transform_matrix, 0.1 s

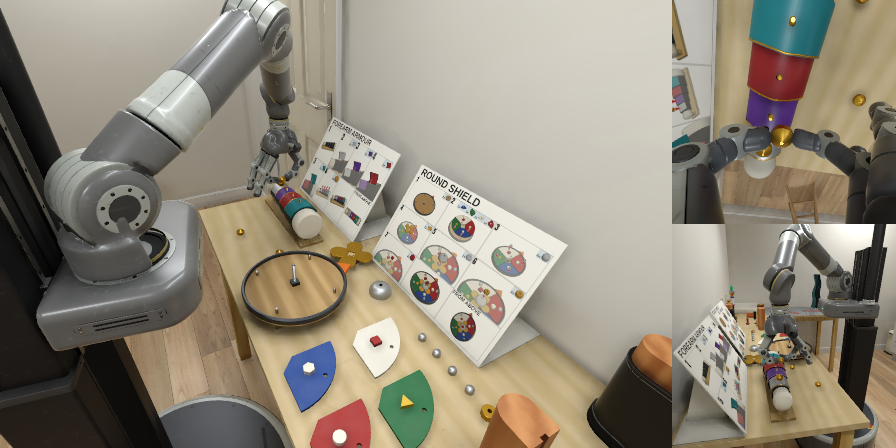R 391 533 140, -4 -2 -100, -93 -36 4, 20, tips 0 -25 158, 30 102 174, 0 18 160, -30 95 176. Base. Camera 240 -549 657, 25 81 -53, 96 -30 0
matrix: 0.356 -0.933 -0.041 0.391 -0.934 -0.356 -0.015 0.533 -0.001 0.044 -0.999 0.140; gripper: 0.020; thumb: 0.000 -0.025 0.158; index: 0.030 0.102 0.174; middle: 0.000 0.018 0.160; ring: -0.030 0.095 0.176
base: 0.000 0.000 0.000

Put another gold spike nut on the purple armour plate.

matrix: 0.557 -0.829 -0.037 0.401 -0.830 -0.557 -0.024 0.535 0.000 0.044 -0.999 0.136; gripper: 0.005; thumb: 0.000 -0.022 0.156; index: 0.030 0.101 0.174; middle: 0.000 0.013 0.157
